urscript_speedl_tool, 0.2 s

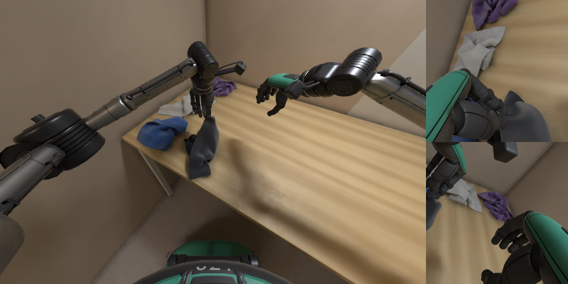R 170 277 383, -10 97 23, -42 -25 87, 40, tips 15 19 124, 21 74 125, 4 75 125, -13 75 122, -28 77 110. L -20 346 427, 4 98 -20, 18 -20 -96, 0, tips 14 -40 124, 22 -51 126, 5 -48 125, -12 -47 122, -28 -49 109. Base. Head 0 43. Camera 491, 0 77 64, 100 0 0

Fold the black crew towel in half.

speedl(in_tool([0.000, 0.000, 0.000, 0.00, 0.00, 0.00]), a=5) # right
rq_move(148) # right
set_thumb([0.000, 0.000, 0.000]) # right
set_index([0.000, 0.000, 0.000]) # right
set_middle([0.000, 0.000, 0.000]) # right
set_ring([0.000, 0.000, 0.000]) # right
set_little([0.000, 0.000, 0.000]) # right
speedl(in_tool([0.000, 0.000, 0.000, 0.00, 0.00, 0.00]), a=5) # left
rq_move(255) # left
set_thumb([0.000, 0.000, 0.000]) # left
set_index([0.000, 0.000, 0.000]) # left
set_middle([0.000, 0.000, 0.000]) # left
set_ring([0.000, 0.000, 0.000]) # left
set_little([0.000, 0.000, 0.000]) # left
set_base([0.000, 0.000, 0.00])
set_head([0.00, 0.00])
